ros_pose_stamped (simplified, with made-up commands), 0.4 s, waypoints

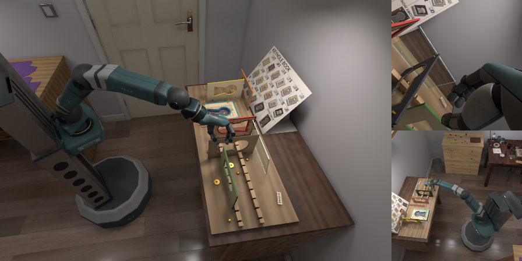R 495 -616 215, -3 -40 -92, 81 -55 21, 20, tips 15 29 125, 24 64 125, 6 64 125. Base. Camera 159 -910 811, 37 51 -77, 80 -60 -2
pose: {position: {x: 0.4951, y: -0.6163, z: 0.2149}, orientation: {x: 0.874, y: 0.441, z: -0.107, w: 0.176}}
gripper: {position: 0.0202}
thumb: {thumb_x: 0.0153, thumb_y: 0.0290, thumb_z: 0.1245}
index: {index_x: 0.0242, index_y: 0.0641, index_z: 0.1253}
middle: {middle_x: 0.0061, middle_y: 0.0643, middle_z: 0.1251}
base: {forward: 0.0000, left: 0.0000, turn_left: 0.000}

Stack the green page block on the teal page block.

pose: {position: {x: 0.5046, y: -0.6315, z: 0.2052}, orientation: {x: 0.853, y: 0.488, z: -0.149, w: 0.106}}
thumb: {thumb_x: 0.0146, thumb_y: 0.0290, thumb_z: 0.1238}
middle: {middle_x: 0.0059, middle_y: 0.0638, middle_z: 0.1253}
